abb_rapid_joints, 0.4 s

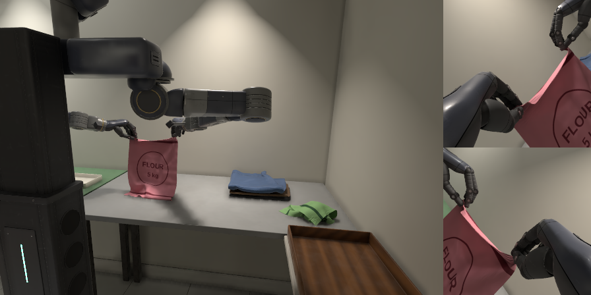R joints 76 87 -108 119 -5 -4 85, 485 -134 1068, 47 40 -79, 60 51 62, 0, tips 15 54 118, 18 59 125, 4 57 124, -13 53 121, -28 55 109. L joints 66 79 -108 120 -1 -18 76, 485 75 1053, 47 -40 -79, -60 51 -62, 0, tips 15 -48 121, 16 -61 126, 4 -57 125, -12 -52 122, -28 -54 109. Torso joints 621. Base. Camera -603 -515 1259, 97 14 -21, 15 -99 2
T_ROB_R: MoveAbsJ [75.8,87.3,-108.1,118.7,-5.5,-4.1,84.9], vmax, fine, tool0;
T_ROB_R: g_MoveTo 0.0;
T_ROB_R: Set_thumb [14.9,53.7,117.8];
T_ROB_R: Set_index [17.7,58.6,125.2];
T_ROB_R: Set_middle [3.8,56.7,124.1];
T_ROB_R: Set_ring [-12.7,53.0,121.5];
T_ROB_R: Set_little [-27.7,55.2,109.2];
T_ROB_L: MoveAbsJ [65.7,79.2,-108.2,120.3,-1.1,-18.4,76.1], vmax, fine, tool0;
T_ROB_L: g_MoveTo 0.0;
T_ROB_L: Set_thumb [15.1,-47.8,120.8];
T_ROB_L: Set_index [16.1,-61.2,125.9];
T_ROB_L: Set_middle [3.6,-56.8,124.8];
T_ROB_L: Set_ring [-12.1,-52.3,121.9];
T_ROB_L: Set_little [-27.7,-53.6,109.4];
Set_torso [621.0];
Set_base [0.0,0.0,0.0];

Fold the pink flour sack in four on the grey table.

T_ROB_R: MoveAbsJ [72.2,82.2,-109.2,112.1,-7.6,-2.5,83.1], vmax, fine, tool0;
T_ROB_R: Set_thumb [19.6,71.0,107.2];
T_ROB_R: Set_index [19.5,38.4,116.7];
T_ROB_R: Set_middle [4.6,49.1,120.4];
T_ROB_R: Set_little [-27.6,55.2,109.2];
T_ROB_L: MoveAbsJ [63.4,74.5,-108.8,113.3,-3.1,-15.0,74.1], vmax, fine, tool0;
T_ROB_L: Set_thumb [19.8,-72.9,106.2];
T_ROB_L: Set_index [19.5,-37.6,116.1];
T_ROB_L: Set_middle [4.5,-46.9,120.0];
T_ROB_L: Set_ring [-12.0,-52.2,121.9];
T_ROB_L: Set_little [-27.6,-54.1,109.4];
